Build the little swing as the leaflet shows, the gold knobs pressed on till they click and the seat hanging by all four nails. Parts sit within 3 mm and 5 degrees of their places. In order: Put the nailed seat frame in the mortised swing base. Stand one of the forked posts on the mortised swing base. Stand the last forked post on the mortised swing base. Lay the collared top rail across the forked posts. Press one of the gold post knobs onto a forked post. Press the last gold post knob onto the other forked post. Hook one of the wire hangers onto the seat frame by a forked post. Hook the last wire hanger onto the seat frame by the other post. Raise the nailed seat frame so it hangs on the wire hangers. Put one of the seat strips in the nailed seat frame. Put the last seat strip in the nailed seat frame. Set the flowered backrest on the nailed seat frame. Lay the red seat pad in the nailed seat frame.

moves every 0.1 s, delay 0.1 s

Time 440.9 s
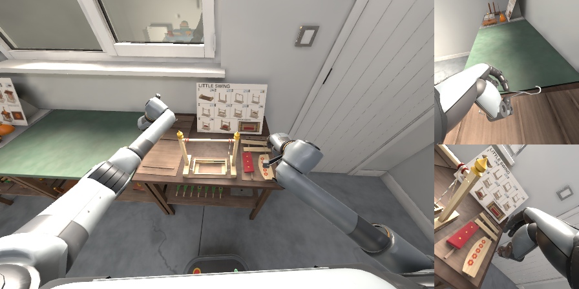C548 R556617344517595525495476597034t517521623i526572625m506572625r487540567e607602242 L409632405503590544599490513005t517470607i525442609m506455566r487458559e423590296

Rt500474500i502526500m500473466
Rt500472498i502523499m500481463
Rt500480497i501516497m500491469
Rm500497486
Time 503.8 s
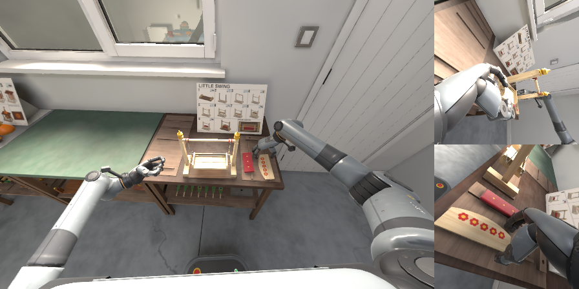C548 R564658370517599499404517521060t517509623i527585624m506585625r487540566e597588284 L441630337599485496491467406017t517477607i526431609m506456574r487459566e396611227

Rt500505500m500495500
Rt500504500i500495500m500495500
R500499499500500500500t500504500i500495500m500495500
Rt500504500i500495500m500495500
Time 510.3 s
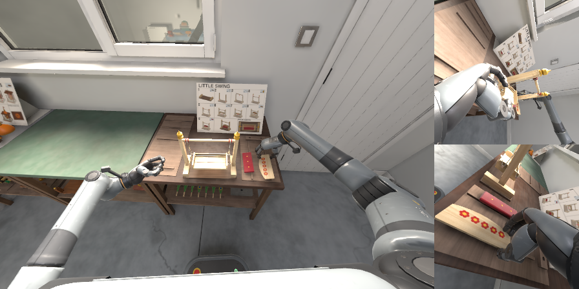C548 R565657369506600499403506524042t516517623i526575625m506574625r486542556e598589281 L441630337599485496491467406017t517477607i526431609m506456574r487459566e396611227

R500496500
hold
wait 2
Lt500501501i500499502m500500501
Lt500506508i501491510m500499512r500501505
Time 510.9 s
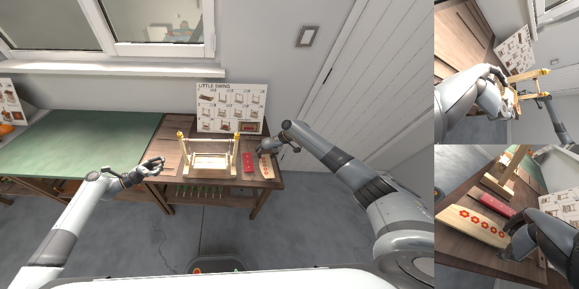C548 R565657369506600499403506524042t516517623i526575625m506574625r486542556e599588281 L441630337599485496491467406017t517477607i526430609m506456575r487459566e396611227

Lt500518515i502478515m500488532r500499525
Lt500528513i502471511m500458545r499473549
Lt500528506i502478504m500446536r496446548
Lm500456515r495438526
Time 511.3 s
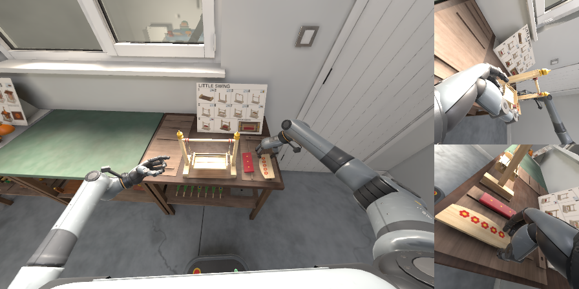C548 R565656369506600500403506524042t516517623i526575625m506574625r486542556e599588281 L441630337599485496491467406078t517504623i528400624m506420623r486435617e396611227

Li501494499m500474502r497465506
Lt500503499m500488499r498483498
Lr499492498
hold
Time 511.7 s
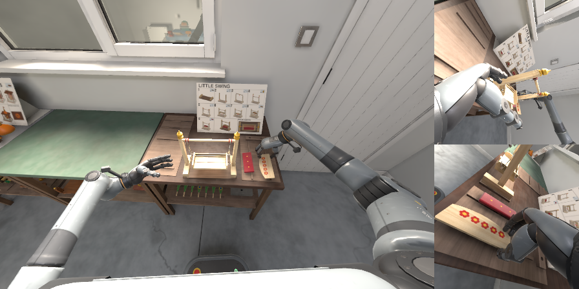C548 R565656369506600500403506524042t516517623i526575625m506574625r486542556e599588281 L441630337599485496491467406096t516512622i529394623m506394624r482395622e396611227

Lm500499500
hold
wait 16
R500497500 L503500499495499501500t500488502i499505501m500506500r501506500
R500494500 L505501498488498503500t500482502i499511501m500512500r501511500
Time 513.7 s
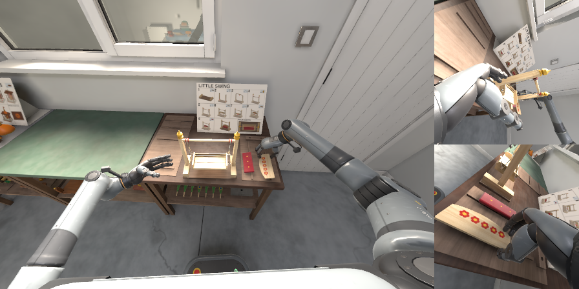C548 R565656369506600499403506524042t516517623i526575625m506574625r486542556e599588281 L442630337599485497491464407096t517510622i529395624m506395624r482394621e395610226

R500490500 L508501496482498506500t500484501i499511501m500512500r501512500
R499486498500501501500 L511501494478497507500t500488500i499512500m500512500r501512500
R494479491500504504500 L512501494474496509500t500489500i499512500m500512500r501512500e464458503
R487474482500508507500 L513501494472496510500t500486500i499511500m500512500r501512500e463451513
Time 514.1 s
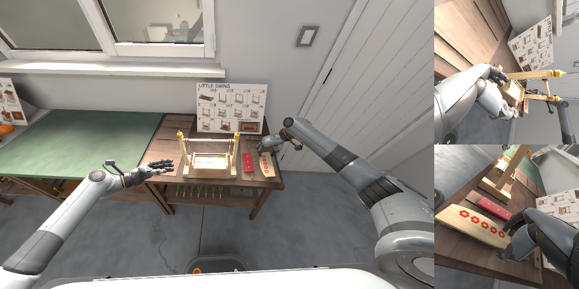C548 R564650367504600499404504527042t516517623i526575625m506574625r486542556e602587279 L446631335600497504501436423063t517491624i527412625m506411624r484411621e383597225

R478478473500509508500 L514500493471496510500t500486500i499512500m500512500r501512500
R471485465500508508500e521497469 L515500493470495509500t500489500i499512500m500512500r501512500
R467491461499508507500e519497469 L514500494470495509500t500497500i499512500m500512500r501512500
R466494462499507507500e515498472 L513501495471495510500t500499500i499505500m500505500r500505500
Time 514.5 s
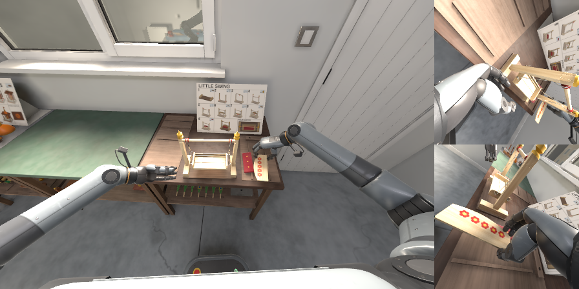C548 R551643354493600500408494539041t516517623i526575625m506574625r486542556e611585266 L452632332599514508516411458034t517477624i526427625m506427625r485426621e373580236

R465496462500507507500 L512501496472495510500t500498500i500504500m500504500r500504500
R464496464500508508500 L511500497473496509500t501497499m500500499r500502500
R462497467500510509500 L509500498478497507500t500499500m500502500
R459498470500511511500 L508501499485498505500t500498499i500502499m500501500r500501500
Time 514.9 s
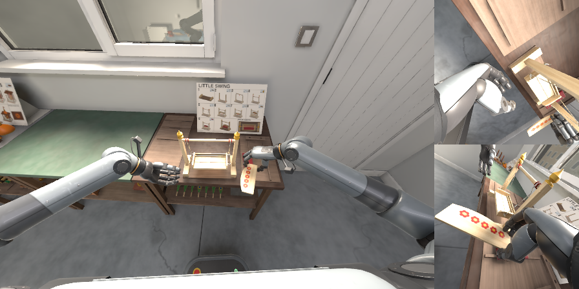C548 R535641338482598502415483551041t516517623i526575625m506574625r486542556e615586254 L456632331595530506530405496029t517475623i526431625m506429624r485430621e373578248

R456498477499512512500 L510503500492499503500t500494499i500504499m500502500
R453498483499513512500 L512503501t500500501i500499500m500501500
R450498490500513511500 L509503500t500502501i500499501
R449497495501511510500
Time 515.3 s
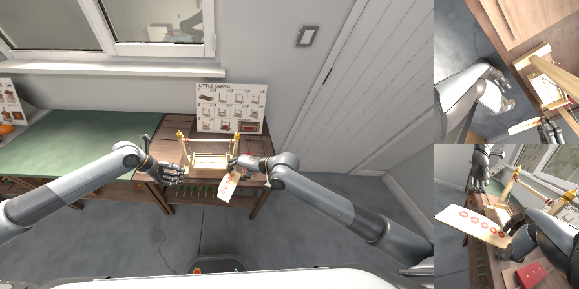C548 R514640331466594507430470565041t516517623i526575625m506574625r486542556e606601246 L460634331594533505533406503027t517474624i525431625m506431624r485431621e375580252

R448499498500509509500
R450500501500507507500 L500500500
R458500502500505504500
R468500502501504502500
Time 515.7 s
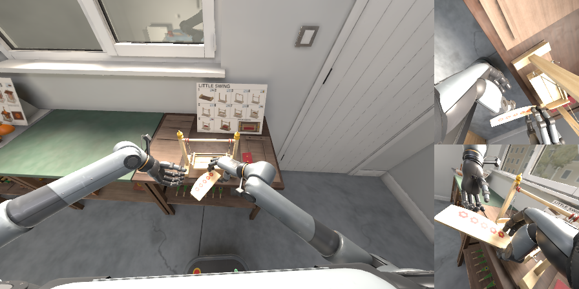C548 R493640331457590511442464573041t516517623i526575625m506574625r486542556e588617244 L461634331594533505533406503028t517475624i525431625m506431624r485431621e376580252

R476500502501502502500
R483500501500501501500
R491500501
hold
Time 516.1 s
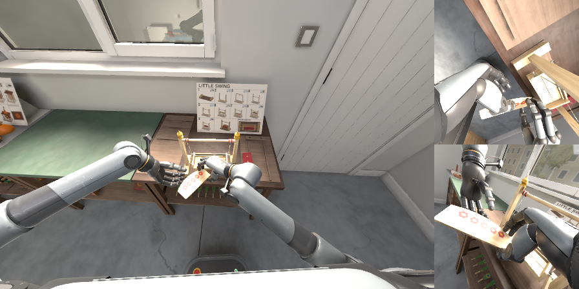C548 R485640332457589512444463574041t516517623i526575625m506574625r486542556e580621245 L461634331594533505533406502028t517475624i525431625m506431624r485431621e375580252

R500500500
hold
hold
L508503500500499499500t500495500i500505500m500504501r500505500
L516505500500499498500
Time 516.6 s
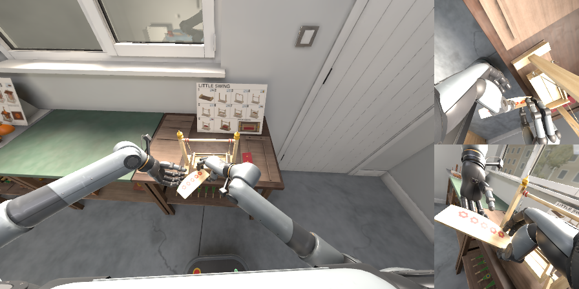C548 R485640332457589512444463574041t516517623i526575625m506574625r486542556e579621245 L462634331594532506532405503026t517475624i525433625m506432625r486432621e376581252

L519506500500499499500t500497500i500502500m500501500
L519506501t500493499i500504499m500502499
L517505501t500499500i500500499
L513504501m500502500
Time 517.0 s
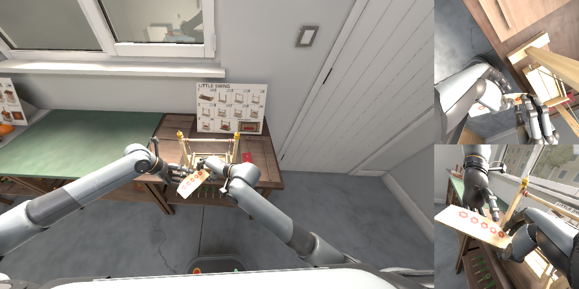C548 R485640332457589512444463574041t516517623i526575625m506574625r486542556e579621245 L470637331595531506531405503016t517468623i525437624m506435624r486435621e379586255

L510503500i500499500
L507502500
L504501500
R500500500
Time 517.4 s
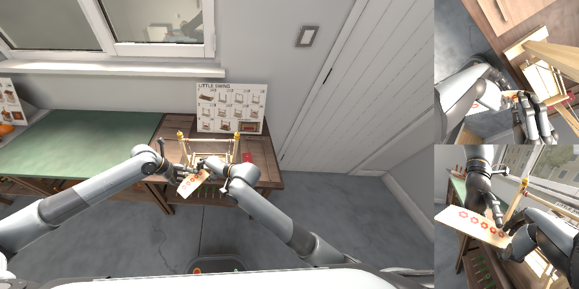C548 R485640332457589512444463574041t516517623i526575625m506574625r486542556e579621245 L473638331595532506531405503017t517470624i525436624m506436625r486435621e380588256

hold
hold
L501500500t500496500i500502500m500503500r500503500
L502501501501499499500t500494500i500504500m500505500r500505500
Lt500494500m500505500r500505500
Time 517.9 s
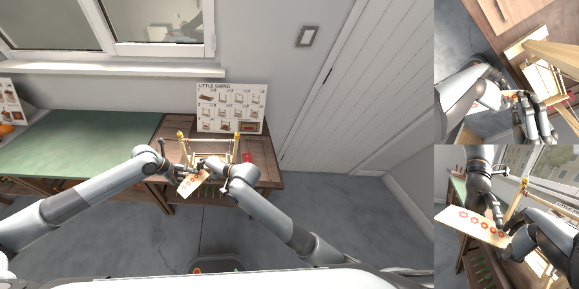C548 R485640332457589512444463574041t516517623i526575625m506574625r486542556e579621245 L474638331595531507531405503012t517467624i525438624m506439625r486438621e381589256

Lt500494500i500504500m500505500r500505500
Lt500495500i500504500m500505500r500505500
Lt500495500i500504501m500505500r500505500
Lt500499499i500504500m500501499r500505500
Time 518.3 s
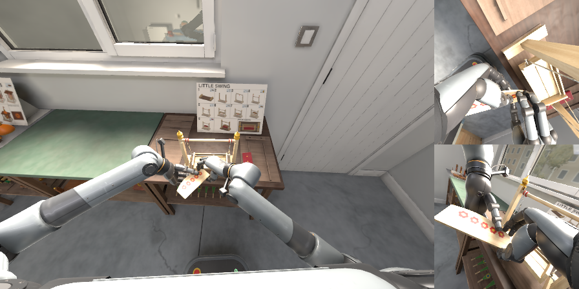C548 R485640332457589512444463574041t516517623i526575625m506574625r486542556e579621245 L474638331595531507530405502003t517462624i524442625m506444625r487444621e381589256

Li499506500m500500499r500501500
Lt501492498i500503499m500503499r500502499
Lt501485496i500506498m500505499r500502499
Lt502479493i499509496m500507498r500503499
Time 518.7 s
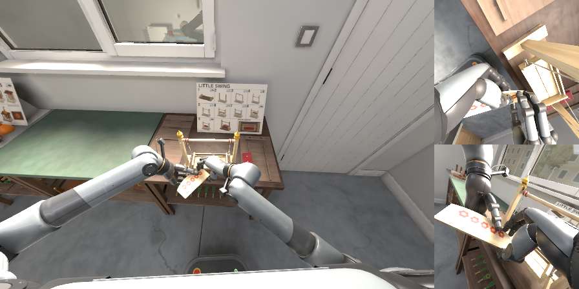C548 R485640332457589512444463574041t516517623i526575625m506574625r486542556e579621245 L474638331595531507530405502001t517462624i524444625m506444625r487445621e381589256

Lt503478492i499510495m500507497
Rt501509500i500496500m500493498 Lt503479492
Rt501503500i500499500m500498499
Rt500499500i500501500m500501500
Rt500499500i500502500 Lt503480492r500504498
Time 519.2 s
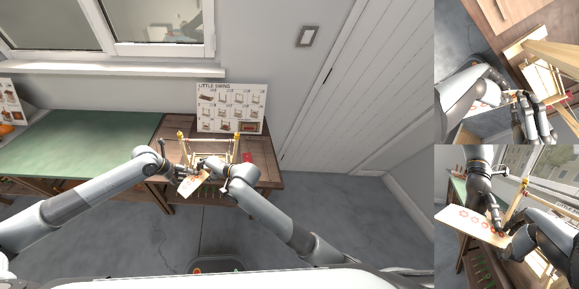C548 R485640332457589512444463574042t516516624i526575625m506575625r486542556e579621245 L474638331595531507530405502000t516461624i524444625m506445625r487445621e381589256

Rt500498500i500502500m500502500
Rt500497500i500503500m500503500
Rt500495500i500505500m500507500r500499502 Li499512496r500502499
R501499499t501497500r500499505
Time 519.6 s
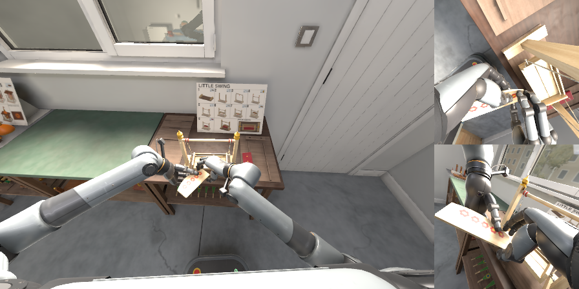C548 R485640332457589512444463574047t516514623i526578625m506577625r486542556e579621245 L474638331595531507530405502000t517460624i524443625m506445625r487446621e381589256

R503498498m500503500r500499505
R505494498r500499506
R506490497r500499505 L501499500
R509486496r500499504 L507497504504502502500
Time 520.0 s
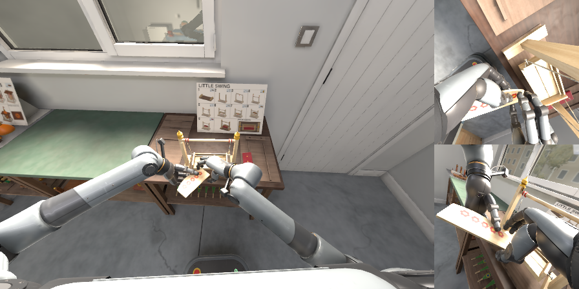C548 R486638332457589512444463574053t517512623i527581625m506582625r487541563e581620244 L474638331595531507530405502000t517460624i524443625m506445625r487446621e381589256

R513483494e509496494 L513495508509505504500
R516481492r500500501 L516494511514507506500
R519481490 L516493513518509508500
R525486492500501500500 L515492513521511510500t502481493m500508496r500501500
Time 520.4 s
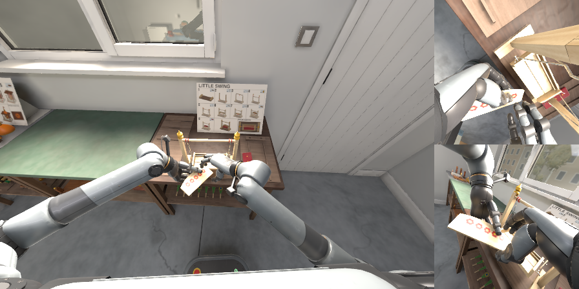C548 R492630328456589512444462574054t517511623i527581625m506582625r487540566e587618241 L480636335593536505536408485000t517460624i524443625m506445625r487446621e384591261

R531492496501503499500 L514492512524512511500
R539504500503507498500 L512493511525512511500
R545513503504511496500 L511492509525513510500
R547516502506515493500 L510492506525513510500
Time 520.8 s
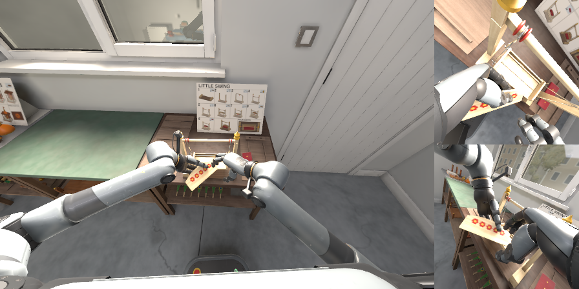C548 R507629327460590518449461577054t517511623i527581625m506582625r487540566e594613229 L485633340587549503543427446000t517460624i524443625m506445625r487446621e386592264

R545514500508517490500 L509493505524512510500
R544509501508516489500 L508493503524512510500
R543503504507513489500 L508494501525513510500
R536500505506508491500 L508495499525513510500e500505493
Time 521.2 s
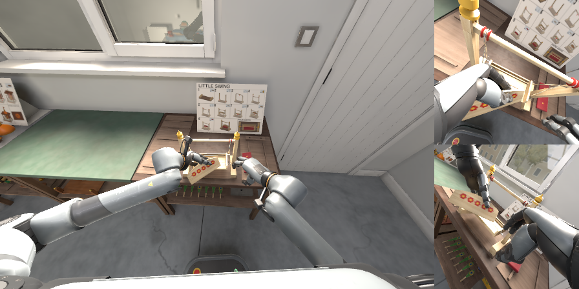C548 R528634328478591535462459583054t517511623i527581625m506582625r487540566e590612213 L489630342579561507538460417000t517460624i524443625m506445625r487446621e388595263

R528500503504505494500 L507496498525512511500e500505492
R520500501503504495500 L507497496525512511500
R513500500502503496500 L507497495524513510500
R507500500502502497500 L507499495524513510500
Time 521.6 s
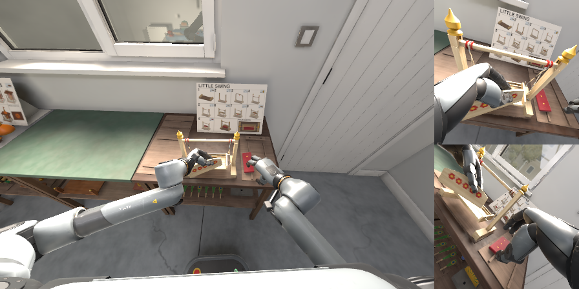C548 R539634329489590541464458583054t517511623i527581625m506582625r487540566e590611209 L492629341571568517524500403000t517460624i524443625m506445625r487446621e388597259

L507501495525513510500
L508502497524512509500e505512485
R500500500 L508503501522511508500
L506504507517509507500
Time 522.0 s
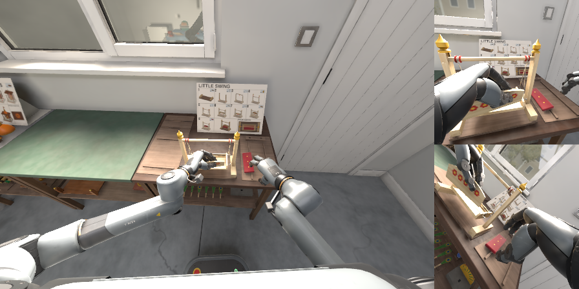C548 R540634329491590543464457583054t517511623i527581625m506582625r487540566e589611208 L495630339565570530502537407000t517460624i524443625m506445625r487446621e390603253

L504504513511507505500
L503502516506504502500
L501500515
L500499509
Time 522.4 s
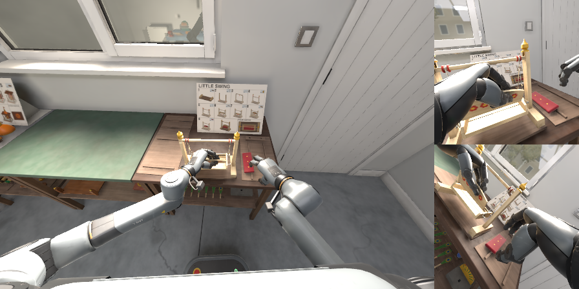C548 R540634329491590543464457583054t517511623i527581625m506582625r487540566e589611208 L497631345563569534491550414000t517460624i524443625m506445625r487446621e394606254

hold
hold
hold
L500502504502502500500
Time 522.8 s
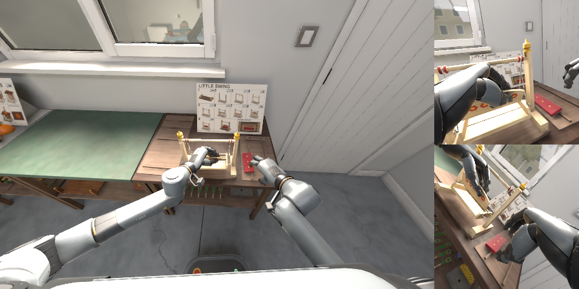C548 R540634329491590543464457583054t517511623i527581625m506582625r487540566e589611208 L497631346563569534492550414000t517460624i524443625m506445625r487446621e394606255

L499504508504503501500
L499504508505504501500
L499504508505504501500
L499505508505503501500
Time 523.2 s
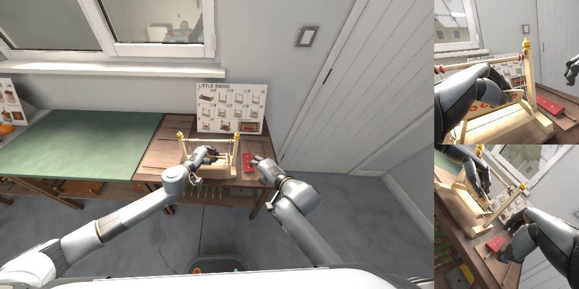C548 R540634329491590543464457583054t517511623i527581625m506582625r487540566e589611208 L497633350564568535486556418000t517460624i524443625m506445625r487446621e398610253

L499505508504502501500
L500504508
L502503509501501500500
L502502509500500499500t502482493i499512495m500509495
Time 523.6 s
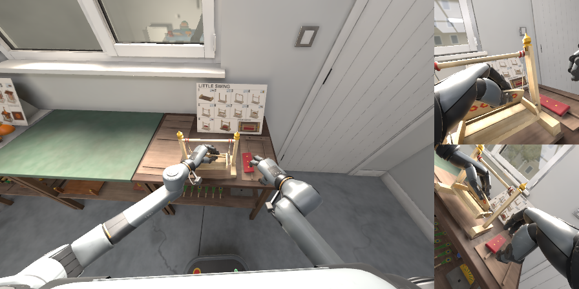C548 R540634329491590543464457583054t517511623i527581625m506582625r487540566e589611208 L497635354565567536484559421000t517460624i524443625m506445625r487446621e403614251

L502502508498500497500
L500502508497500496500
L499501508496500497500
L498501507496499498500
